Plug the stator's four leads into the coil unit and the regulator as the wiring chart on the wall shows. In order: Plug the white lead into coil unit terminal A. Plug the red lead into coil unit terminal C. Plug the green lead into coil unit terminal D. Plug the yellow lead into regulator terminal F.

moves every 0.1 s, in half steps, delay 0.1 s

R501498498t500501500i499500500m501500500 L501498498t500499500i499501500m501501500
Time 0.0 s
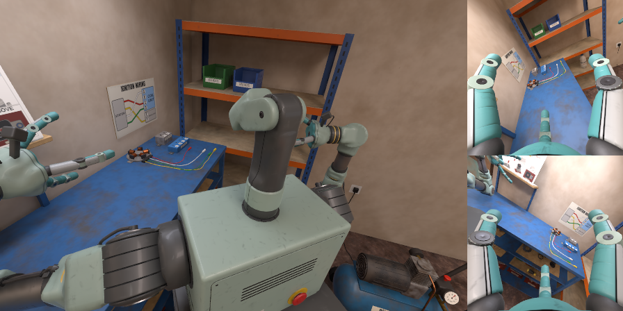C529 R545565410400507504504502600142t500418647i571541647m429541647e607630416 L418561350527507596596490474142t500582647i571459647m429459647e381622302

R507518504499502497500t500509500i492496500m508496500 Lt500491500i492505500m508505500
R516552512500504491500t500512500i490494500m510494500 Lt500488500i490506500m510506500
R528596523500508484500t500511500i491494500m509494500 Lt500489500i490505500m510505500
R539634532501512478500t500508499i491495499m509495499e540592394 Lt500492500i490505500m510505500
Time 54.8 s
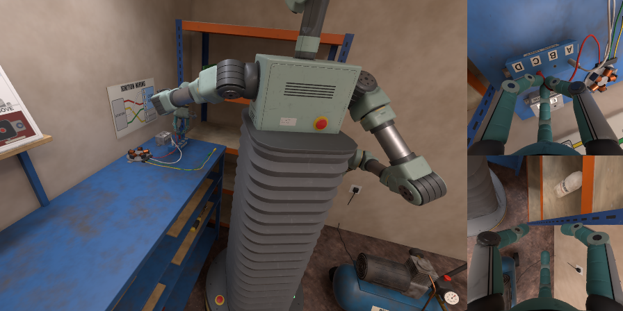C529 R629648475470580553568479570059t500462646i532519647m468519647e649586376 L431624529485597478502478402004t500508647i511494646m492495646e431565471

L498508496
L500510492i499500500m502502499
L501512493t500497499i498501500m504502499
L503514494t500496498i497501500m505503498
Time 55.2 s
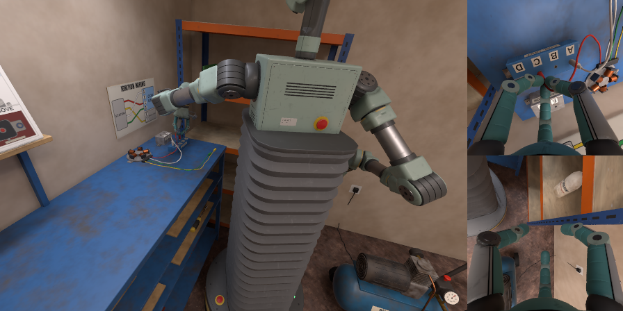C529 R629648475470580553568479570059t500462646i532519647m468519647e649586376 L431624529485597479501479402003t500509647i510495645m492496646e431566472

L498514496t500495498i497501500
L497516497t500495498i498500500
L496516496t500496498i499500500m504501498
Li500499501m504500499
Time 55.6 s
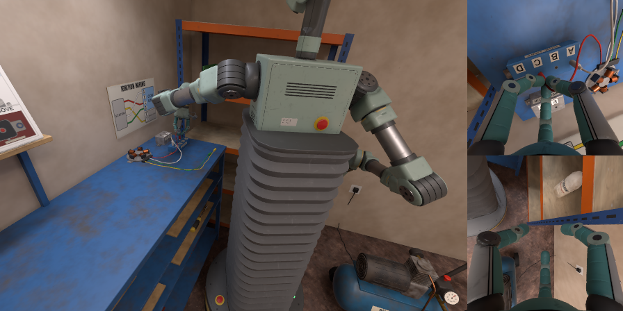C529 R629648475470580553568479570059t500462646i532519647m468519647e649586376 L431625529485597479501479402003t500510647i509496644m491497646e431566472

Lt500496498m503500499
Lm505500499
Lt500495498i499499501m506501498
hold
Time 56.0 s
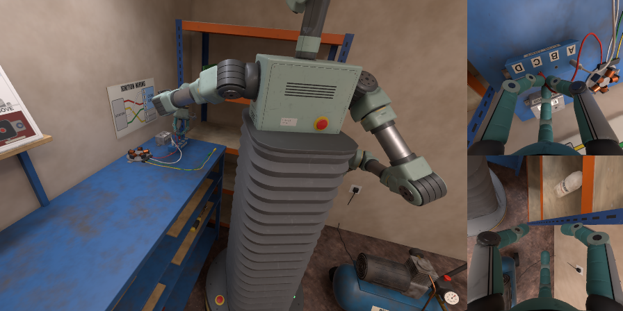C529 R629648475470580552568479570059t500462646i532519647m468519647e650586376 L431625529485597479502479402004t500510647i510496645m490497647e431567472

Lm505501498
Lt500496498i499499500m505500498
L503512494i499499501m504500499
L503516494i500499501
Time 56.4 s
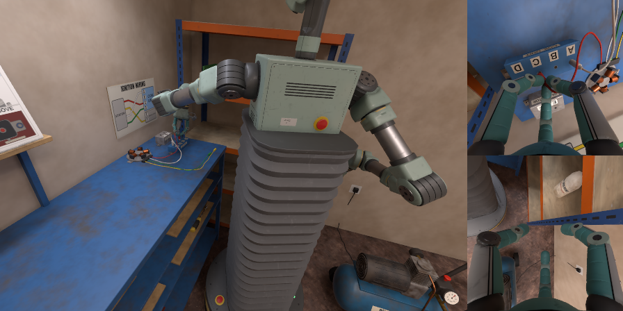C529 R629648475470580553568479570059t500462646i532519647m468519647e650586376 L430626528485596479502479402005t500510647i510495645m490497647e431567471

L504520493t500495498i498500500m505500499e508518497
L504522493i497501499m506500498
L504526496
L506528497m506499499
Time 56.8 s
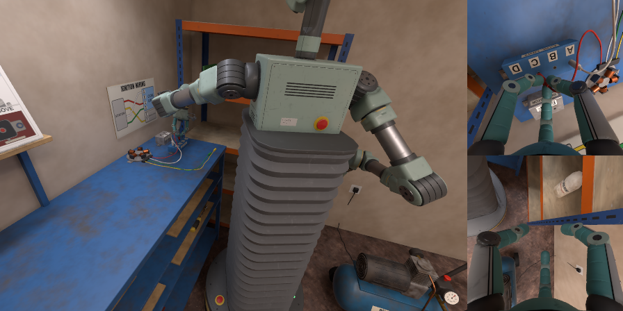C529 R629648475470580553568479570059t500462646i532519647m468519647e649586376 L430626528484596479502479402006t500511648i510495646m490498646e432567471

L507530498i498500500
L508532500t500492497i497501499m507498499
Lm508498498
Lt500493497i498501499
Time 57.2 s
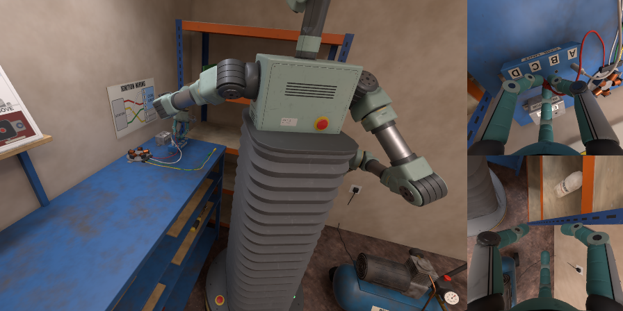C529 R629648475470580553568479570059t500462646i532519647m468519647e649586376 L431630527485596478502478402008t500511648i511494646m488497648e433569471

Lm507501497
Lt500496498m506500498
Li497500499
Lt500497499
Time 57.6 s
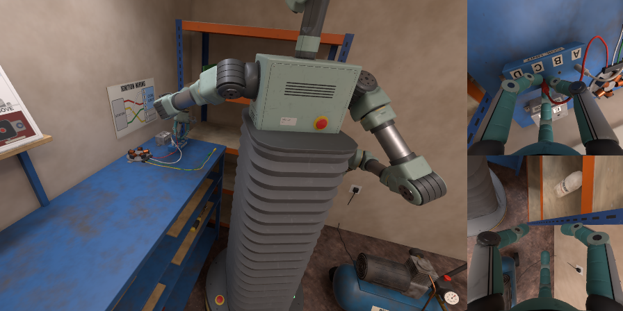C529 R629648475470580552568479570059t500462646i532519647m468519647e649586376 L431631528485597478502478402007t500510647i512494647m489496648e433570471

Lm505501498
Li497501499
L500502500
L501502501
L501496501t500498499
L501490501i497500499
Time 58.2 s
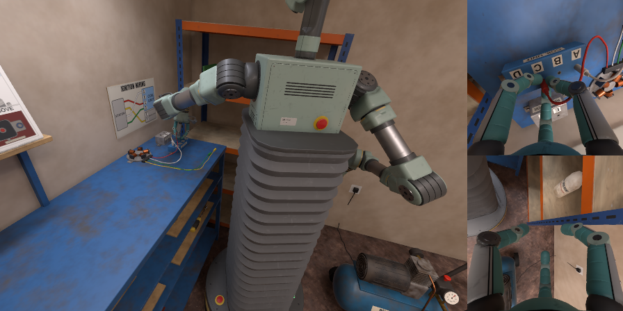C529 R629648475470580552568479570059t500462646i532519647m468519647e649586376 L431631528485597478502478402007t500509647i513494647m489496648e433570471

L501488499
hold
hold
hold
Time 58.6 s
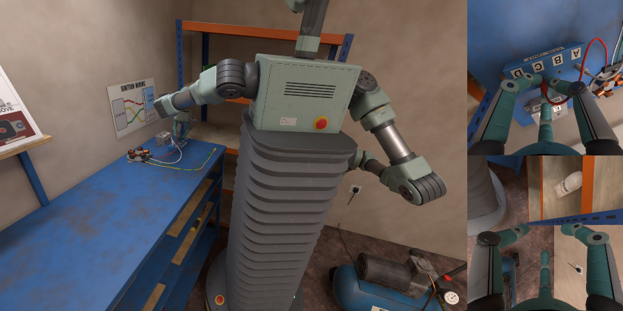C529 R629648476470580552568479570059t500462646i532519647m468519647e649586376 L431630528485596478502478402008t500509647i513493647m489496648e433569471

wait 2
L501498499
L501500499m505500498
L500502497
L501504496t500498499
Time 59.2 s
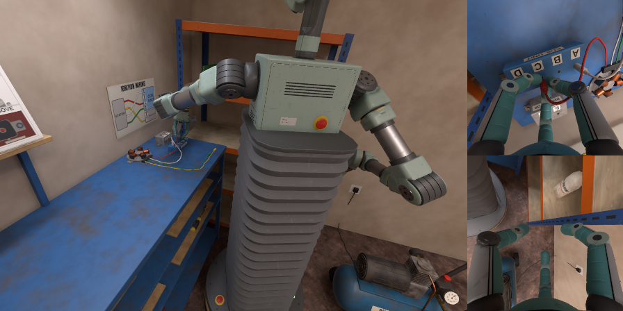C529 R629648475470580552568479570059t500462646i532519647m468519647e649586376 L431630528485596478502478402008t500509647i513493647m489496648e433569471

L501506496
L501506496
L500506497
hold
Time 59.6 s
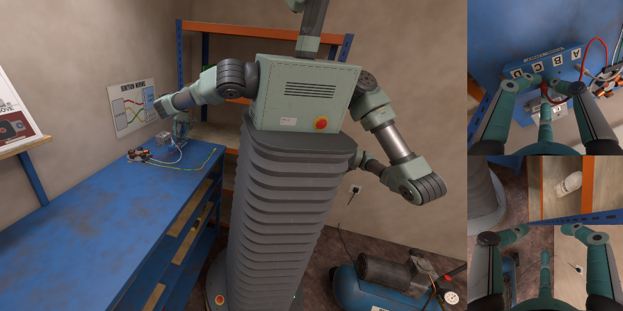C529 R629648475470580552568479570059t500462646i532519647m468519647e649586376 L431630528485597478502478402007t500509647i513493647m490496647e433570471

hold
hold
hold
L503502497
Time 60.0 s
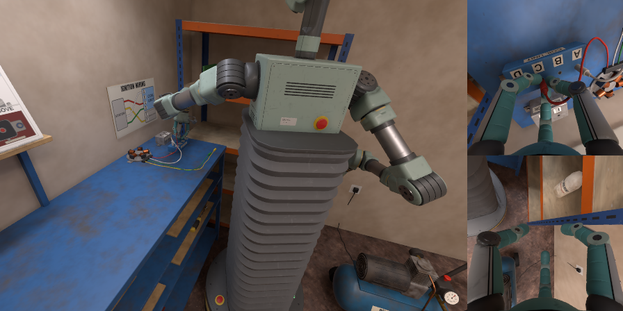C529 R629648475470580552568479570059t500462646i532519647m468519647e649586376 L431631528485597479502479402007t500509647i514493647m490496647e433570471

L504500496
L504502496
L503502494
hold
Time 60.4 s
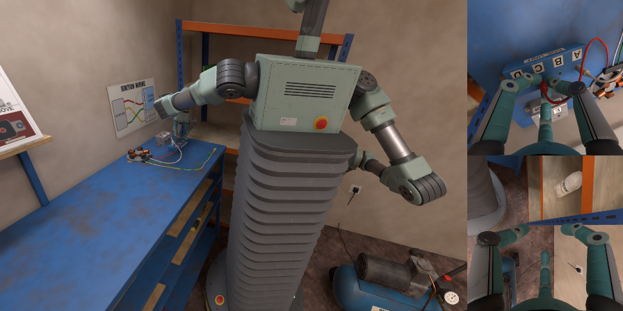C529 R629648475470580552568479570059t500462646i532519647m468519647e649586376 L431631528485597479502479402007t500509647i513493647m490496647e433570471

hold
hold
L500498497t500491495i488506494m513505493
L501494499t500481489i476513484m525512483
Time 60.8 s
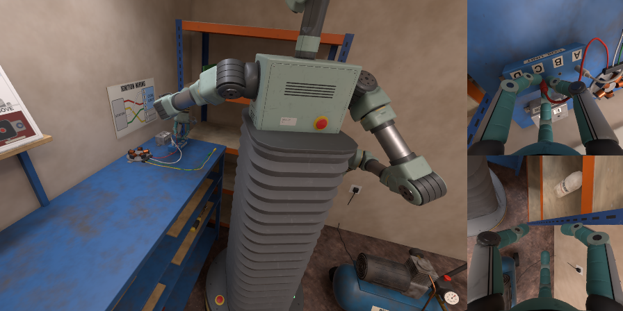C529 R629648475470580552568479570059t500462646i532519647m468519647e649586376 L431631528485597479502479402007t500509647i513493647m490496647e433570471

L499494499503500491500t500472480i465519471m535518469
L497494497505500483500t500472479i463521467m537519465
L493494496506500476500t500476482i469518472m534518468
L494496495508500474500t500477482
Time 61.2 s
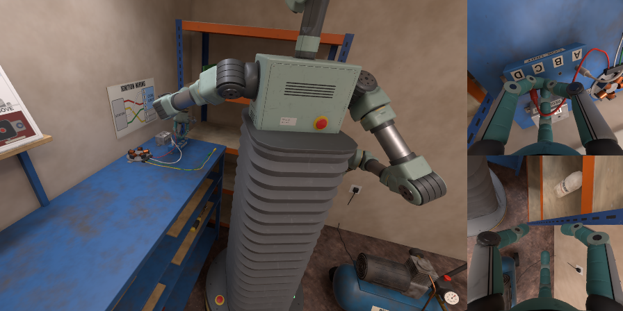C529 R629648476470580552568479570059t500462646i532519647m468519647e649586376 L431631528489597480501479402000t500502643i506495644m494497645e433570470

L496496496505500480500t500501503i501501503m503501501
hold
L500496497503500494500i499502502m505502500
Lt500496500i495503499m508503498
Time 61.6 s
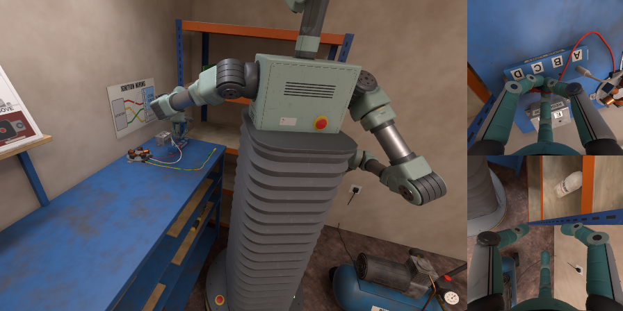C529 R629648475470580552568479570059t500462646i532519647m468519647e649586376 L430631528499598482499482402001t500505647i509495647m491496649e431570468

Li493503499m509504498
Li493504498
Li492504498
Lt500489494i486508492m517509490
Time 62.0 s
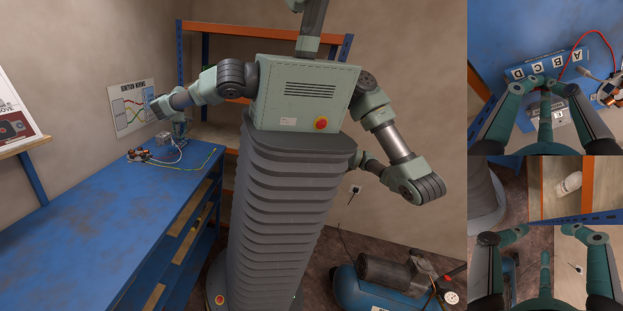C529 R629648475470580552568479570059t500462646i532519647m468519647e649586376 L431631528500599483499483401000t500505648i508495649m492496650e431570467

Lt500477485i472516478m531517475
L508494497t500467475i462522462m541523459
L521492495t500466474i462523460m542524456
L535488495
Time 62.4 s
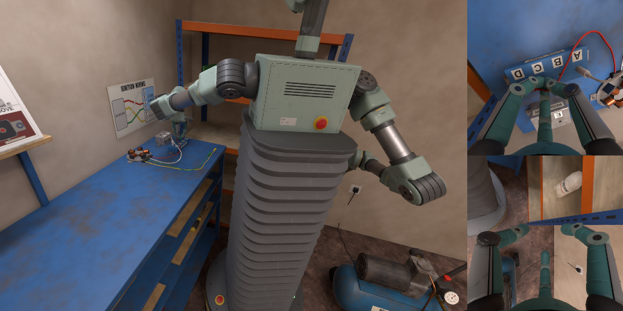C529 R629648475470580552568479570059t500462646i532519647m468519647e649586376 L431631528500599483499483401000t500503647i505495648m494496649e431570467

L548488493t500468475
L556488493
L562492493
L563494491
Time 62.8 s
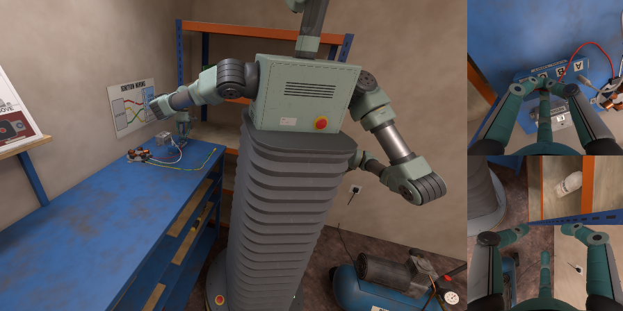C529 R629648475470580552568479570059t500462646i532519647m468519647e649586376 L437629527500599483499483401000t500502647i505494648m494496649e430569467

L565496493
L565498493
L562498493
L563502491t500469476i464524462m541524458
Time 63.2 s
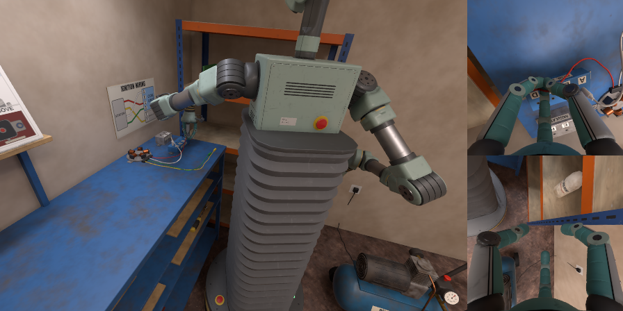C529 R629648475470580552568479570059t500462646i532519647m468519647e649586376 L447629526500599483499483401000t500502647i505494648m494496649e431570467

L561502491t500474482i469521471m535522468
L555504491t500479487i475517480m529518477
L545504493t500481488i477516482m527517479e514514508
L532502495t500478485i473518477m531519474
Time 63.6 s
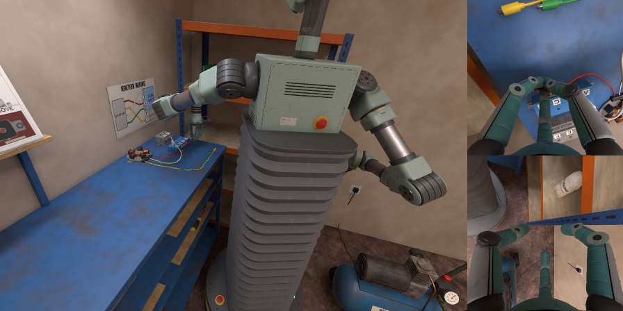C529 R629648475470580552568479570059t500462646i532519647m468519647e649586376 L455630525500599483499483401000t500503647i505494648m494496650e432571469

Lt500474483i470520473m534521470
Lt500472479i467522468m537522464
Lt500469477i465523464m540524460
Lt500468474i463524460m541525456
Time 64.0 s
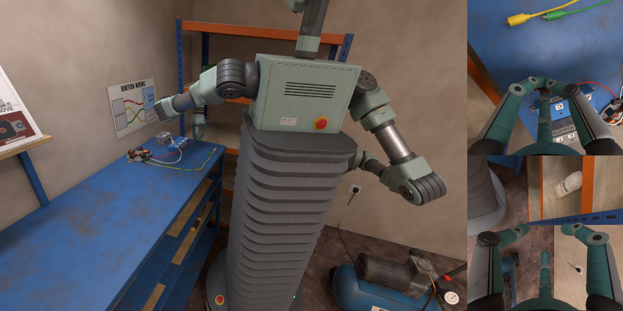C529 R629648475470580552568479570059t500462646i532519647m468519647e649586376 L458630525500599483499483401000t500503647i505494648m494496650e433572469

Lt500468475
hold
Li464524461
hold
hold
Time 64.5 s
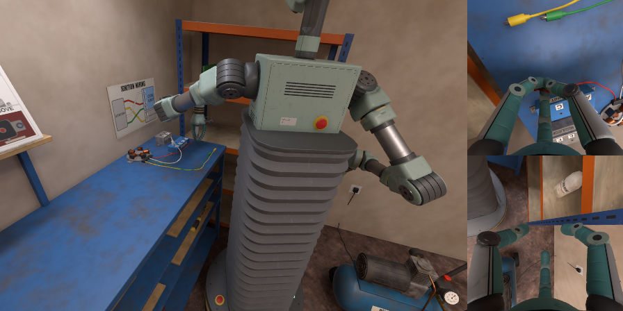C529 R629648475470580552568479570059t500462646i532519647m468519647e649586376 L458630525500599483499483402000t500502647i505494648m494496650e433572469

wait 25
L501498499
L504502496504500501500
L505510491508498500500
L509518484514498500500
L509524479517498500500
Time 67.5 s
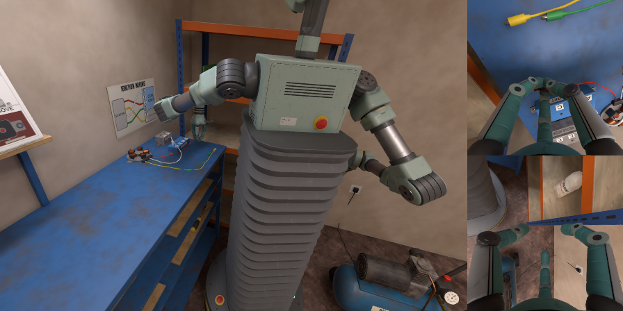C529 R629648475470580552568479570059t500462646i532519647m468519647e649586376 L459631525500599484499484401000t500502647i505494648m494496650e433573468

L508526471517498500500
L503526467517498500500
L498524465516498501500
L495520465514498500500
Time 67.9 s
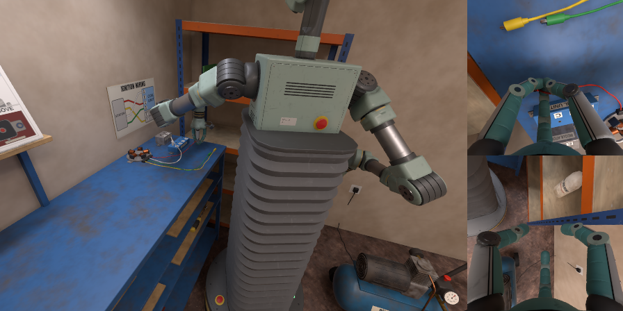C529 R629648475470580552568479570059t500462646i532519647m468519647e649586376 L460635521500600492500492400000t500502647i503493647m495495649e431576462

L496516469511498500500
L496512475508498500500
hold
hold
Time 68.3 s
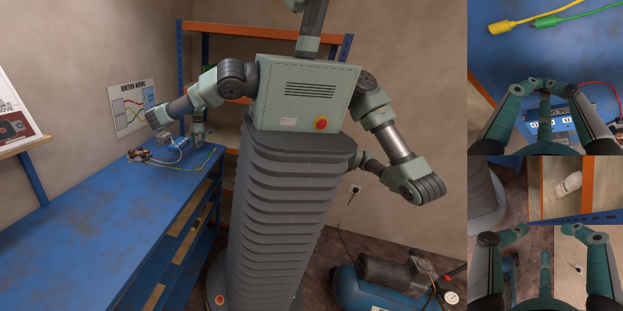C529 R629648475470580552568479570059t500462646i532519647m468519647e649586376 L459638517500600499501499400000t500502647i504493647m494496650e429578454

hold
L501498496
hold
hold
hold
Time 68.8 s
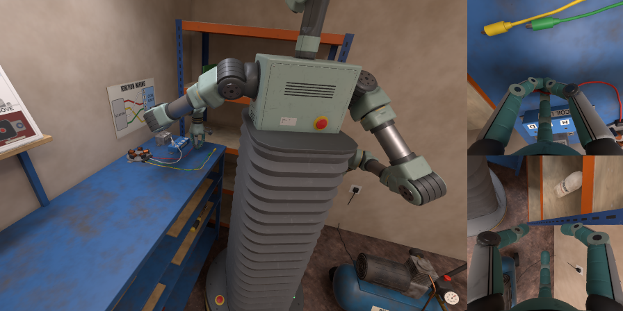C529 R629648475470580552568479570059t500462646i532519647m468519647e649586376 L459639516500600500501500400000t500502647i504493647m494496650e428578453

hold
hold
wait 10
L500494497t500472479i468523467m538522462
L500492494t500494492i487511486m518511483
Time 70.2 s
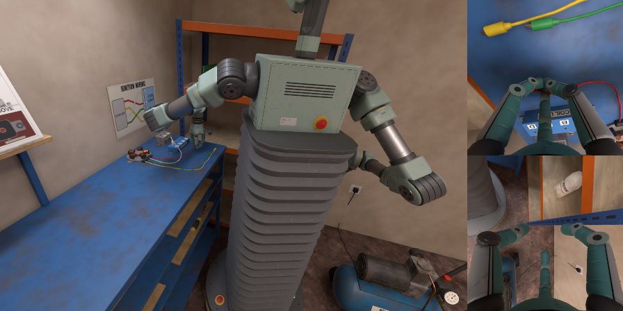C529 R629648475470580552568479570059t500462646i532519647m468519647e649586376 L459639516500600500501500400000t500502647i504494647m494496650e428578453

Lt500523499i516495498m487493496
Lt500531500i529487499m473485497
Lt500530502i527486502m474484500
Lt500518501
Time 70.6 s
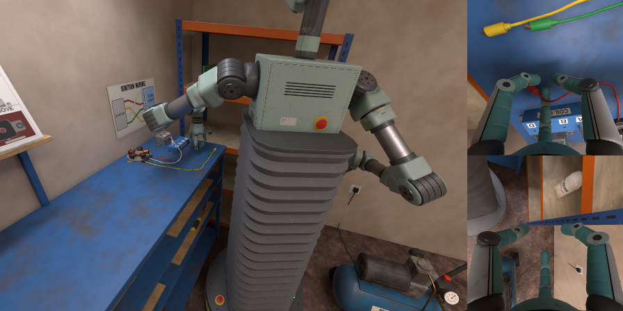C529 R629648475470580552568479570059t500462646i532519647m468519647e649586376 L459638515500600500501500400033t500526646i521488646m479488646e428577453

Lt500508500
hold
hold
hold
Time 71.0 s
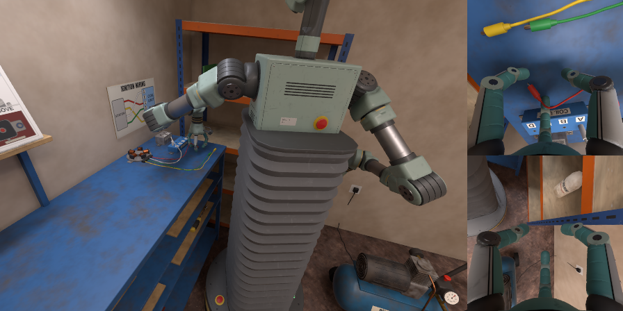C529 R629648475470580552568479570059t500462646i532519647m468519647e649586376 L459638515500600500501500400060t500538647i532481647m467481647e428577453

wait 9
L504496498t500508500i508496500m493496500
L508496497t500517500i515491500m486492500
L513496495t500520500i518490500m483490500
L515496493
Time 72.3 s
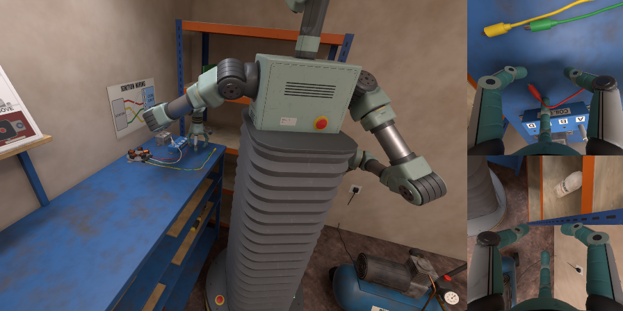C529 R629648475470580552568479570059t500462646i532519647m468519647e649586376 L459638515500600500501500400075t500546647i539478647m461478647e428577453

L518496492
L520494491
L521494492
L521494492m499499500
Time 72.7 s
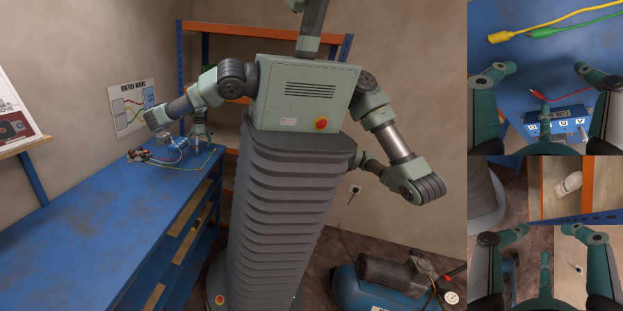C529 R629648475470580552568479570059t500462646i532519647m468519647e649586376 L461638515500600500501500400102t500560647i551471647m449471647e428578453

L521496492
L520496491
L520496491e506510500
L518496492
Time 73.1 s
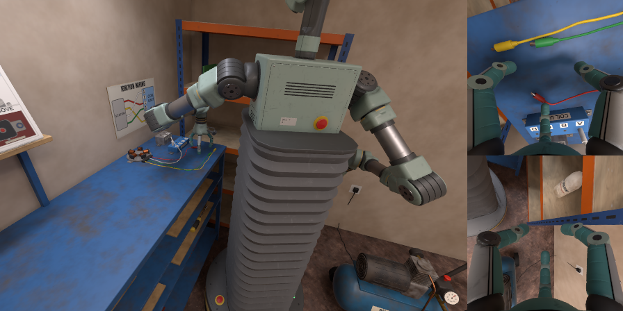C529 R629648475470580552568479570059t500462646i532519647m468519647e649586376 L464638514500600500501500400103t500560647i552470647m448470647e429578453

L518496492
L515496493
L511496494
L507496496
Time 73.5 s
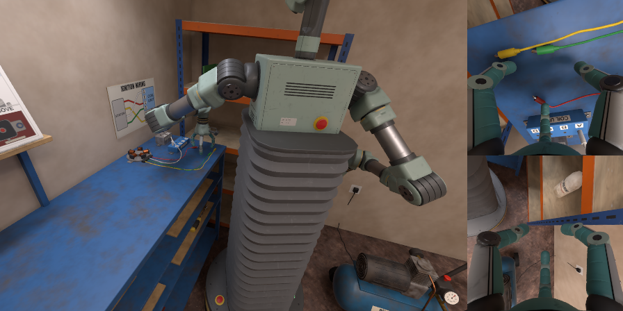C529 R629648475470580552568479570059t500462646i532519647m468519647e649586376 L467637513500600500501500400103t500560647i552470647m448470647e429579454

hold
hold
hold
L496494504500500497500
L490492510498500493500
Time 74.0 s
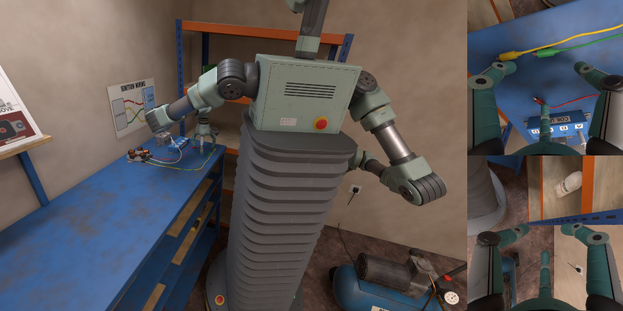C529 R629648475470580552568479570059t500462646i532519647m468519647e649586376 L468637512500600500501500400103t500560647i552470647m448470647e430579454

L484488517497500489500
L478488520495500485500
L477486525497500483500
L475488526497500483500
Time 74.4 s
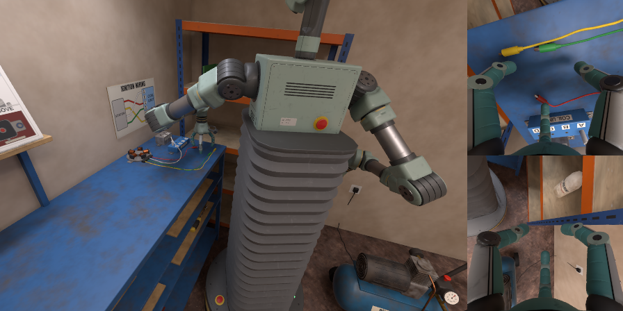C529 R629648475470580552568479570059t500462646i532519647m468519647e649586376 L466636514504600498501498400103t500560647i552470647m448470647e429578454

L479500522497500486500
L483512515498500490500
L493518499
L500518486
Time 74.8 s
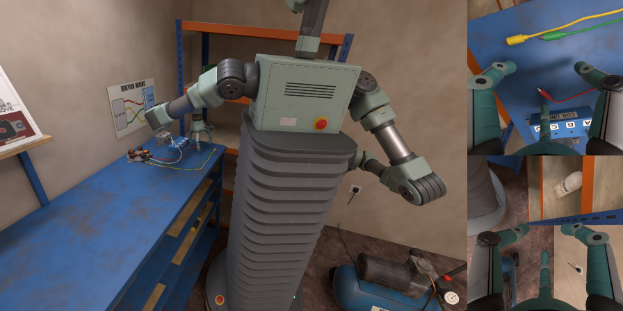C529 R629648475470580552568479570059t500462646i532519647m468519647e649586376 L463636518512599496501496400103t500560647i552470647m448470647e429577455

L508510474
L513502469
L515494470
L513486474
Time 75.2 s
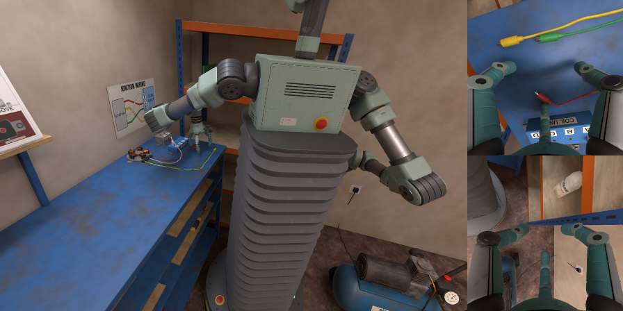C529 R629648475470580552568479570059t500462646i532519647m468519647e649586376 L463638516513599496501496400103t500560647i552470647m448470647e429578453

L507476484
L503470491
L500468497
L499472501
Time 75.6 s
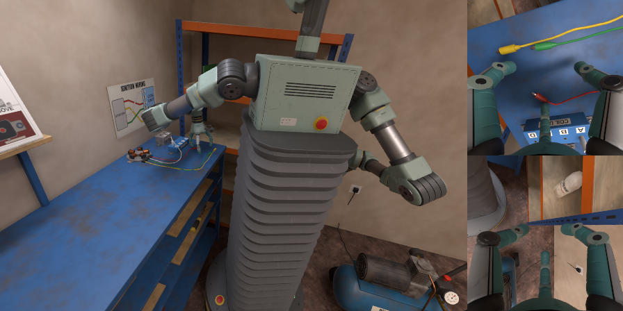C529 R629648475470580552568479570059t500462646i532519647m468519647e649586376 L464636513513599497501496400103t500560647i552470647m448470647e427577451

L499480501
hold
hold
hold
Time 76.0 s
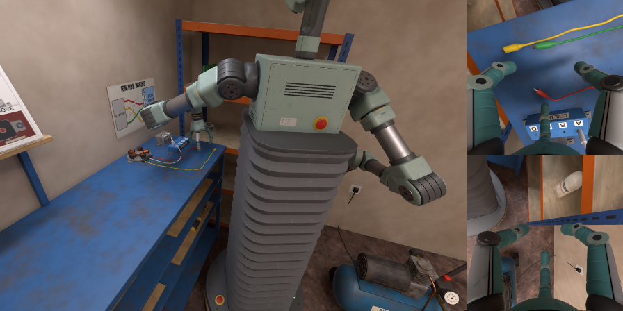C529 R629648475470580552568479570059t500462646i532519647m468519647e649586376 L464633513513599496501496400103t500560647i552470647m448470647e426575452

hold
L485498505502504504500t500491500i493504500m507504500
L469498512504508507500t500488500i490505500m510506500
L450498521506512514500t500489500i490505500m510506500e503502503
L439498527509514517500t500494500i490506500m510506500
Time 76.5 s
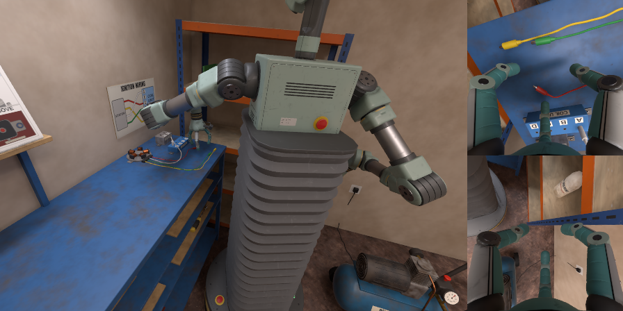C529 R629648475470580552568479570059t500462646i532519647m468519647e649586376 L462633514511599497499497400087t500551647i545474647m455474647e426575452

L441500527509514517500t500497500i490506500m510506500
L450500521506512514500t500494500i496503500m504503500
L468500514505508510500t500495500i495503500m505503500
L483498506t500495500
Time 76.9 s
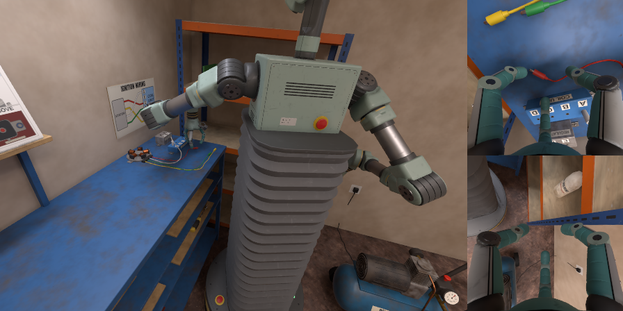C529 R629648475470580552568479570059t500462646i532519647m468519647e649586376 L453633518504600500492500400069t500544647i536479647m464479647e426575452

Lt500499500i498501500m502501500
Lt500490498i488507497m512507497
Lt500497500i499500500m501500500
hold
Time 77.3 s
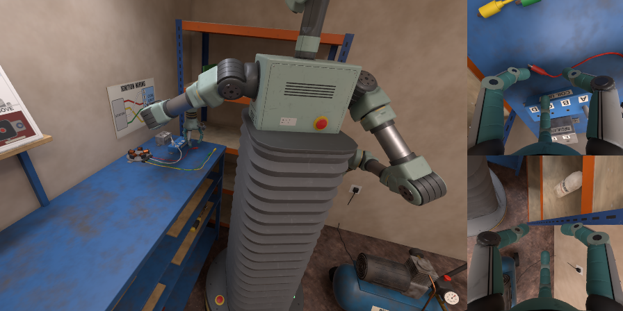C529 R629648475470580552568479570059t500462646i532519647m468519647e649586376 L451633519502600501491501400053t500537646i529483646m471483646e426575453

Li505497501
hold
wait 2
Lt500481500m516509500
hold
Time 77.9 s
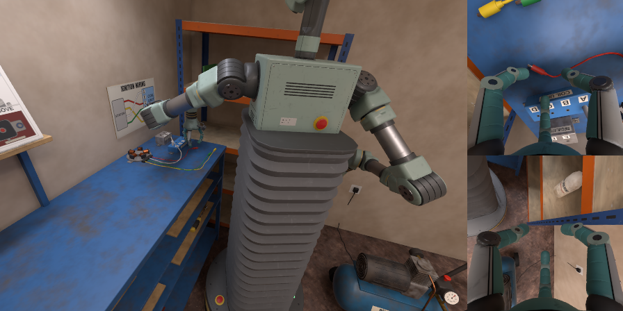C529 R629648475470580552568479570059t500462646i532519647m468519647e649586376 L451633519502600501491501400060t500538647i533481647m467481647e426575453

hold
Lm506504499
hold
hold
